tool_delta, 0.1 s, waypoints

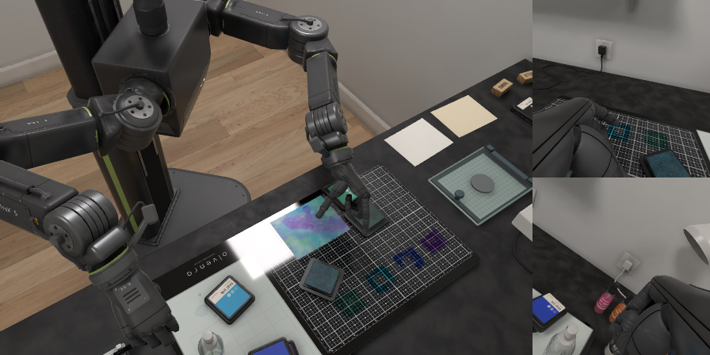R -133 652 237, 24 97 -5, 53 -17 -83, 0, tips 18 37 68, 15 39 104, 5 37 63, -8 34 56, -19 33 50. L 153 765 489, -31 68 -67, -91 0 42, 58, tips 13 8 104, 13 -87 104, 6 -37 63, -8 -34 55, -18 -33 50. Camera 863, 0 79 62, 100 0 0

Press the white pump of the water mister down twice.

R480495480501499499500t501501501i500502500m500500500r500500500l500500501 L499500501500501500499t500500500i500501501m500500500r500500500l500500499
